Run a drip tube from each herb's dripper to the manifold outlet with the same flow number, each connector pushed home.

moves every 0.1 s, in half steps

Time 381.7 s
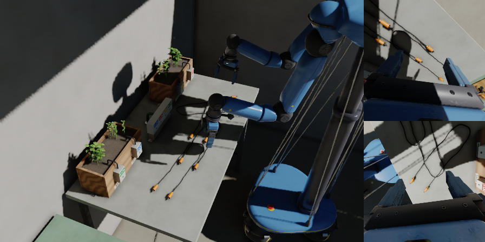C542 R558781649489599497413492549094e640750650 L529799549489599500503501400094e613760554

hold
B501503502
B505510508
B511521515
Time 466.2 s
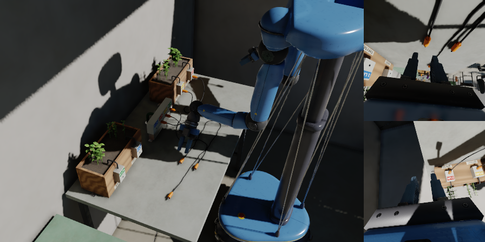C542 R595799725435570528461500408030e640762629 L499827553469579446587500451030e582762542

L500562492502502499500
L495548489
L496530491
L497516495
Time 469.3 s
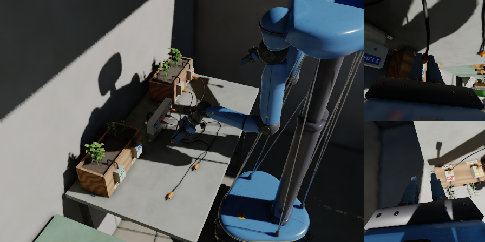C542 R595799725435570528461500408030e640762629 L488815565437576485523500403014e594761535

L478486535500536500500
L478490535501536498500
L478492535501536498500
L478494535499536498500
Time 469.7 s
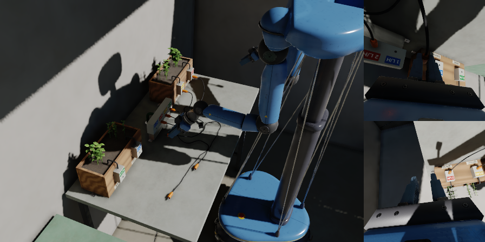C542 R595799725435570528461500408030e640762629 L483813572436577503495500400014e593762537

L478498533499536496500
L478502533501536496500
L478508533499534496500
L477510529499528498500
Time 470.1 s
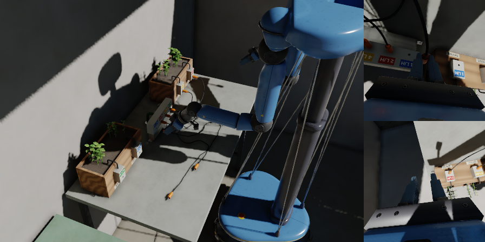C542 R595799725435570528461500408030e640762629 L477814580441579519469500405014e587762540

L480510526499522498500
L485508521499512498500
L489506513500504500500
L495504505500502500500
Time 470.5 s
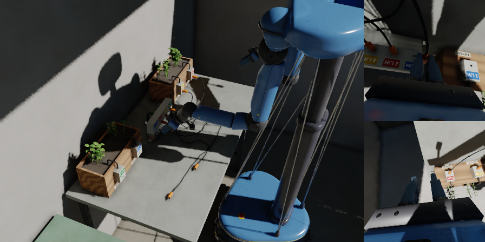C542 R595799725435570528461500408030e640762629 L474816584444579524462500408014e582762542

hold
hold
L500506506
L500514515
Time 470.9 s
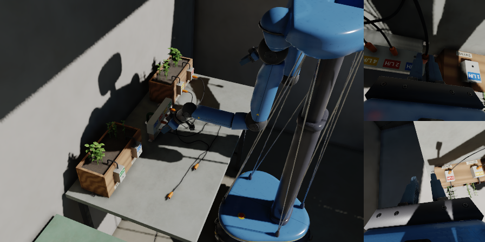C542 R595799725435570528461500408030e640762629 L474817585444579524461500408014e582762542

L498522525
L497526534
L491520529
L487512520
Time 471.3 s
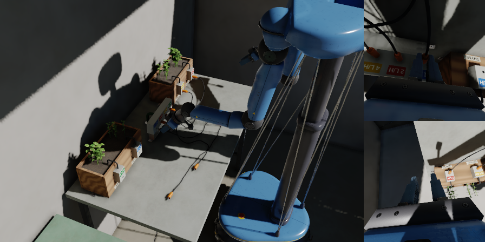C542 R595799725435570528461500408030e640762629 L472821591444579524461500408014e578762544

L487506512
L486500508
L485496506501500502500
L485498506
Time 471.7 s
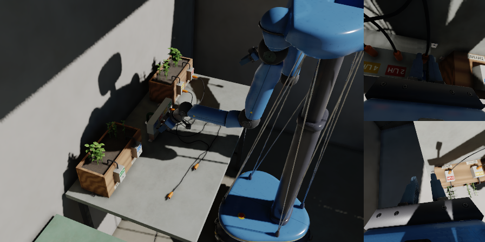C542 R595799725435570528461500408030e640762629 L470822593443579524461500408014e575762545

L483498507501500502500
L483496507
L485496506503500503500
hold
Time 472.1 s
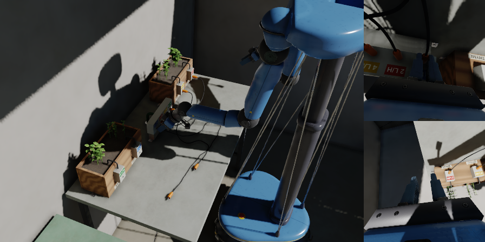C542 R595799725435570528461500408030e640762629 L469822593444579524461500408014e573761546

L487496506501500504500
hold
hold
L479496508
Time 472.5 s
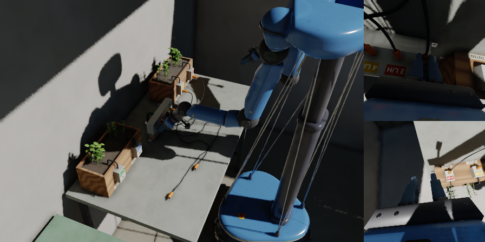C542 R595799725435570528461500408030e640762629 L469822593444579524461500408014e573761546

L470494512503500505500
L464492514504500509500
L460490515
L464490514
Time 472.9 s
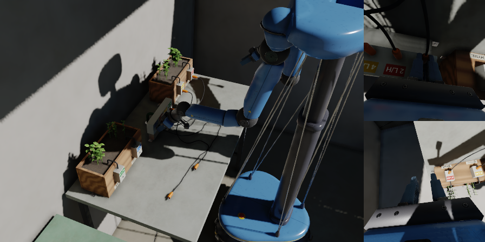C542 R596798724435570528461500408030e640762629 L468822594444579524461500408014e571761547

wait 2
L464488514
L460488515
L460488515505500511500
L464490514505500511500
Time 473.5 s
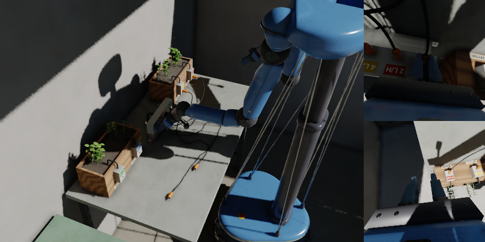C542 R596798724435570528461500408030e640762629 L468822594444579524461500408014e571761547

L483492507502500506500
L501496498501500502500
L505496497501500502500
hold
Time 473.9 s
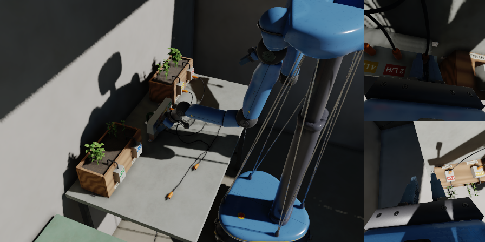C542 R594799725435571528461500408030e640762629 L468822594444579524461500408014e573761546

L504498499
hold
L504496499500500500516
hold
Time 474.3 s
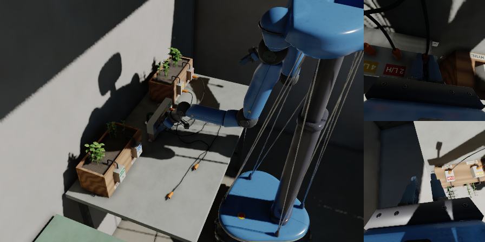C542 R595799725435570528461500408030e640762629 L468822594443579524461500408014e572761546

hold
hold
L505498497
hold
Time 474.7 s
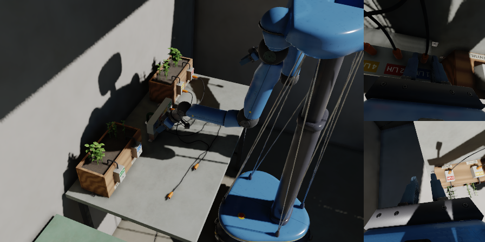C542 R595799725435570528461500408030e640762629 L468822593443579524461500408030e573761546

hold
hold
hold
L507490496
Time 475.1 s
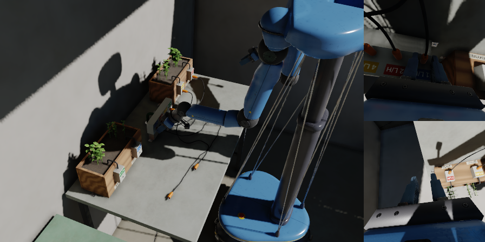C542 R595799725435570528461500408030e640762629 L468822593444579524461500408030e573761546

L516480492500498500500
L527470478500494500500
L534462464501490502500
L531466446501480504500
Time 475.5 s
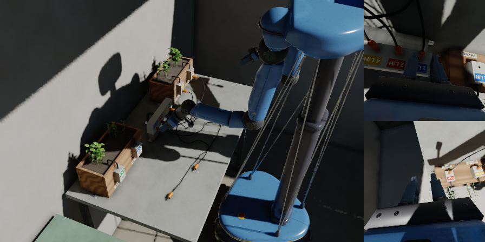C542 R595799725435570528461500408030e640762629 L474816588442579522465500406030e580762543

L521476432502472506500
L513488424502468506500
L506496422502466506500
L503498418499464504500
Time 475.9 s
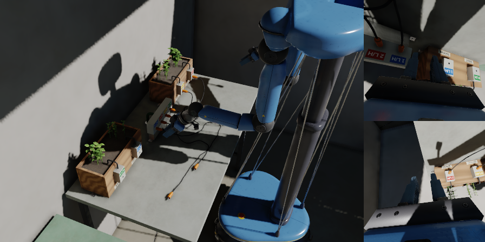C542 R595799725435570528461500408030e640762629 L477812572435576508488501401030e590762539

L505500418499464504500
L507500417499464504500
L507500415499464502500
L507500417499466502500
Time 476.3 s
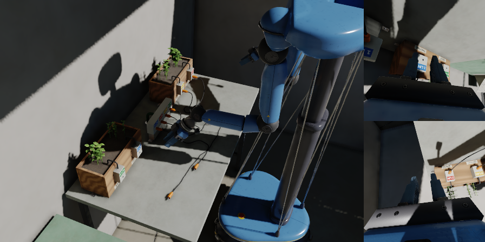C542 R595799725435570528461500408030e640762629 L478812554434574490516500401030e594762538

L509502417499466502500
L509500417498464501500
L507500417500464500500
L507500417500464500500
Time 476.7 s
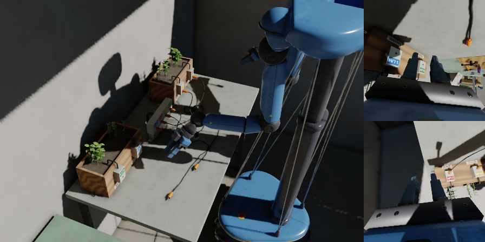C542 R595799725435570528461500408030e640762629 L480813535438574472541501409030e595762539

L509502419499464498500
L511502418501464498500
L511504418501464498500
L511508423501466498500
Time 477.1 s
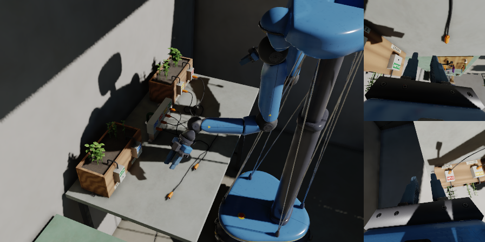C542 R595799725435570528461500408030e640762629 L483813517449575457565501424030e592762541

L511514425501466496500
L511518431501470498500
L509520442501476498500
L506516461501484498500
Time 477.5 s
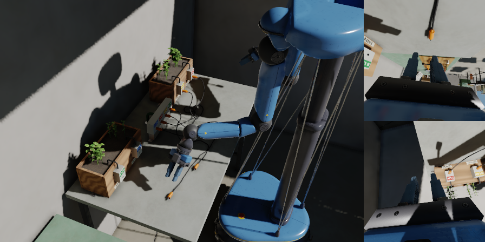C542 R595799725435570528461500408030e640762629 L485817501461577449580500440030e586762541

L504508476500492500500
L503504489500496500500
hold
hold
